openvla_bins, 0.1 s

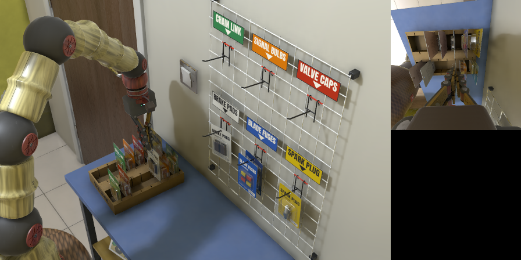R -155 40 1650, 11 85 52, 83 -37 42, 0. Base. Camera 1249, -1 -77 -64

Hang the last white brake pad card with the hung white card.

128 117 119 128 128 128 0 128 128 128
